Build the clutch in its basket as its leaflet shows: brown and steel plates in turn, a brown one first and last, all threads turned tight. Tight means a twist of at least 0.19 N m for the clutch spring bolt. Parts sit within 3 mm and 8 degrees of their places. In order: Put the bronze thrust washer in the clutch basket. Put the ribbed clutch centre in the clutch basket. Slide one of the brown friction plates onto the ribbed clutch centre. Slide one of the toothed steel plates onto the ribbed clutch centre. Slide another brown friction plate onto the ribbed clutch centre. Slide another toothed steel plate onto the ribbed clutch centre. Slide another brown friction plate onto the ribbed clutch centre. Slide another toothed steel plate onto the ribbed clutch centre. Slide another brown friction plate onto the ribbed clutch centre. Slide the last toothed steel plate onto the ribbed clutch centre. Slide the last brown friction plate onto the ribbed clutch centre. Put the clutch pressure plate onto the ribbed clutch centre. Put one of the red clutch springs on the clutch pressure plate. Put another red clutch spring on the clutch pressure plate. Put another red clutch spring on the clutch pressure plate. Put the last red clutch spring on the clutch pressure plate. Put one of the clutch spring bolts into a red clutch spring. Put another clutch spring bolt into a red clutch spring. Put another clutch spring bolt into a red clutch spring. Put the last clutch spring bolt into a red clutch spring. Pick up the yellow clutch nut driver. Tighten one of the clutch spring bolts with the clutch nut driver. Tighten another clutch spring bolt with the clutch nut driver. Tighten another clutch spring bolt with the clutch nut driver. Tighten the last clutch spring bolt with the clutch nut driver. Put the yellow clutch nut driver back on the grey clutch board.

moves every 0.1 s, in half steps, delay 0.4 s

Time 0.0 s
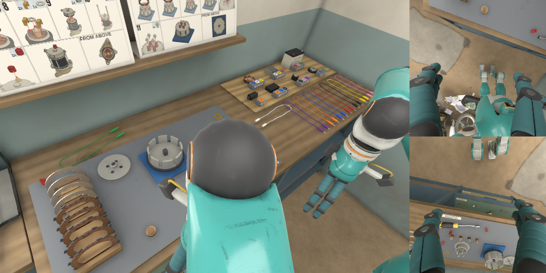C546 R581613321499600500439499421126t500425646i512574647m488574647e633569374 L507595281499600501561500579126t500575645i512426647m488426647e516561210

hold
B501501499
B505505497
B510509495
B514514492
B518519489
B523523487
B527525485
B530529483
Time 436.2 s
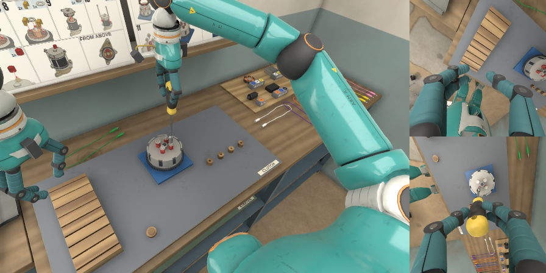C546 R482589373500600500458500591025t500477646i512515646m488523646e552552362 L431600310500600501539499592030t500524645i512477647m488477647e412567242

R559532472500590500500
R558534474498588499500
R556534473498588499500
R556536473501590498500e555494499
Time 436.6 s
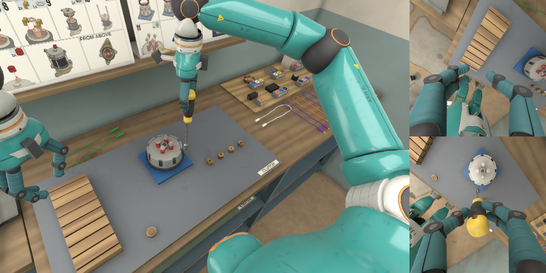C546 R495592368500600500517500598025t500477645i512515647m488523647e566549365 L431600310500600501539499592030t500524645i512477647m488477647e412567241

R555534475501590498500e554498498
R556534473500590500500
R558534474500590500500
R557534475500590500500
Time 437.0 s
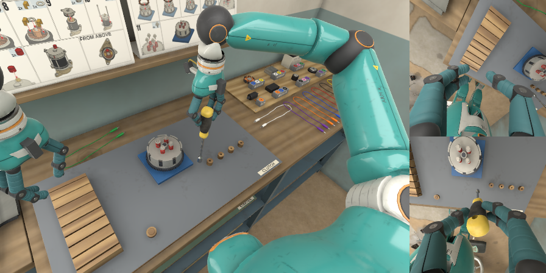C546 R507600362500600500574500567025t500477645i512515647m488523647e580550367 L431600310501600501539499592030t500524645i512477647m488477647e412567241

R555534475498588499500
R554534472498586499500
R554534474501586498500
R548534480501574498500e544502489
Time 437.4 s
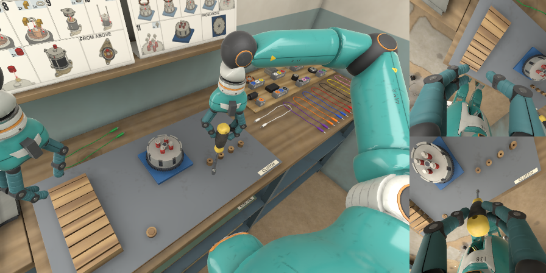C546 R520607357499600501600501506025t500477645i512515647m488523647e593550367 L431600310500600501539499592030t500524645i512477647m488477647e412567241

R541536492500552500500e536506488
R538530513498528499500e543508489
R543522535498512499500
R549512551
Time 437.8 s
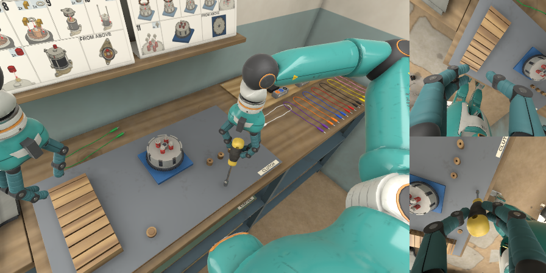C546 R531615351500600500584500446025t500477645i512515647m488523647e604551365 L431600310500600501539499592030t500524645i512477647m488477647e412567241

R557514559
R560522560
R558530561
R555536558
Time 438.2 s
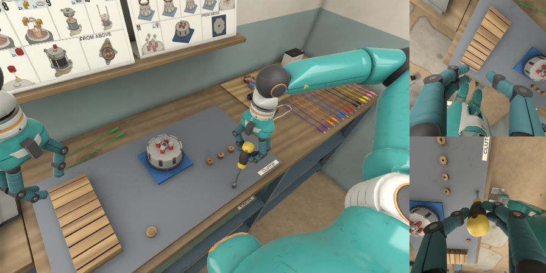C546 R541621356499600500572500430025t500477645i512515647m488523647e613553362 L430600310500600501539499592030t500524645i512477647m488477647e412567241

R554542555
R550548554
R548552550
R543558546
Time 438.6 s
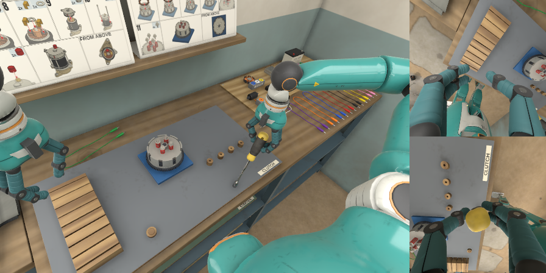C546 R553625369499600500572500430024t500478645i512515647m488523646e625556357 L431600310500600501539499592030t500524645i512477647m488477647e412567241

R539566540
R533572533t500504499i500495498
R526576525
R518572519
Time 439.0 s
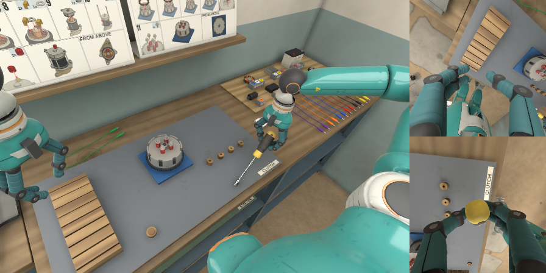C546 R564636380500600499572500431024t500478645i512515647m488523646e631559353 L431600310500600501539499592030t500524645i512477647m488477647e412567241

R512564512e483508514
R507548508e485506513
R503530503
R502516501
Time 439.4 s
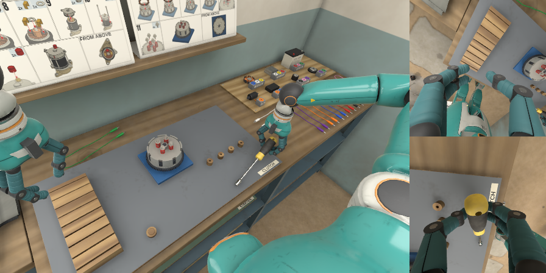C546 R571652387500600500572500431023t500478645i512515647m488521646e631562355 L431600310500600501539499592030t500524645i512477647m488477647e412567241

R500506500t500502500m500499500
hold
Rt500503500
hold
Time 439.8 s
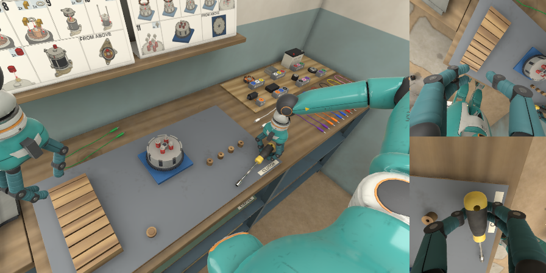C546 R572662388500600500572500431022t500478645i512514646m488520646e628564357 L431600310500600501539499592030t500524645i512477647m488477647e412567241

hold
R500502500
R500506500
R500510500
R500510500
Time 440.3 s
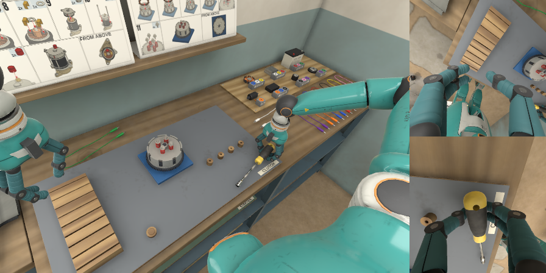C546 R572662389500600500572500431022t500478646i512514646m488520646e628565358 L431600310500600501539499592030t500524645i512477647m488477647e412567241

R501510498t500503499m500498500
R501510498
R498510499500498500500
R500508500
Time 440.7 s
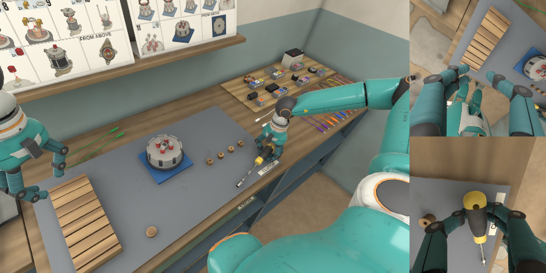C546 R572664389500600500572500431021t500479646i512514646m488520646e628565358 L431600310500600501539499592030t500524645i512477647m488477647e412567241

R500500500500500500500t500501500i500495499
hold
hold
R500500500
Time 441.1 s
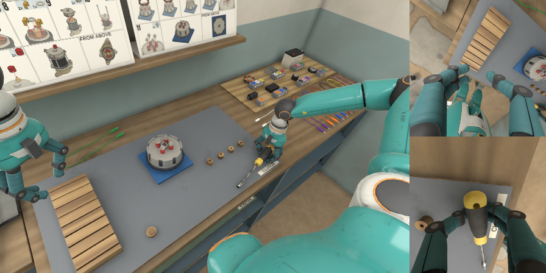C546 R572665388500600500572500431020t500480645i512514646m488519646e627566359 L431600310500600501539499592030t500524645i512477647m488477647e412567241

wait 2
Ri500497499
Rt500501500i500499500
Rt500499500i500501500m500501500
Rt500498500i500502500m500502500
Rt500496500i500504500m500504500
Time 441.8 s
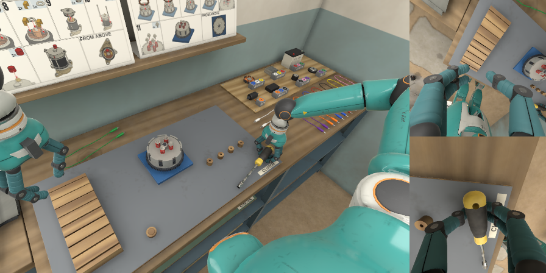C546 R572665388500600500572500431021t500479645i512514647m488519646e627566358 L431600310500600501539499592030t500524645i512477647m488477647e412567241

Rt500495500i500505500m500505500
Rt500487500i500518500m500511500
Rt500487500i500519499m500509500
Rt500489500i500517499
Rt500499500i500507499
R500498500t500504500i500498500
